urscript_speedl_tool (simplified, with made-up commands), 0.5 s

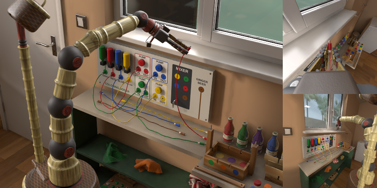R 219 848 1913, 81 59 0, 4 -6 -100, 13. Base. Camera 1346, 0 50 87, 100 0 0

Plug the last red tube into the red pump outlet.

speedl(in_tool([-0.209, -0.090, -0.053, 0.39, -0.32, -0.47]), a=5)
rq_move(234)
set_base([0.000, 0.000, 0.000])
